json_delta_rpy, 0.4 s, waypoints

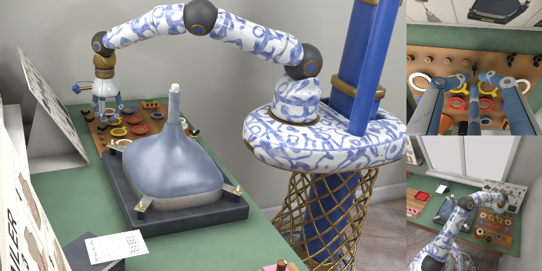R 580 -281 42, -1 -2 -100, -44 -90 2, 19, tips 0 -17 147, 15 9 146, -15 9 146. Base. Camera 868 1086 711, -38 -81 -46, -92 39 8

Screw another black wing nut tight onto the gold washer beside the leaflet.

{"arm": {"position": {"x": -3.4, "y": -0.2, "z": -3.3}, "rotation": {"roll": 1.2, "pitch": -0.2, "yaw": -6.0}, "thumb": {"thumb_x": 0.0, "thumb_y": 0.1, "thumb_z": -0.6}, "index": {"index_x": 0.4, "index_y": 0.3, "index_z": -0.2}, "middle": {"middle_x": -0.3, "middle_y": 0.1, "middle_z": 0.1}}, "base": {"forward": 0.0, "left": -0.2, "turn_left": 0.0}}
